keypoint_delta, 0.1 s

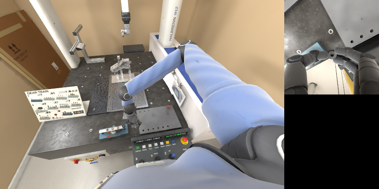R -84 780 355, 0 100 0, 90 0 -43, 14, tips 0 -21 158, 15 17 160, -15 15 160. Base. Camera 872, 0 75 66, 100 0 0

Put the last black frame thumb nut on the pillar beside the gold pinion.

R446492490513500495488500506t500505498i500495498m500496498 B500500500
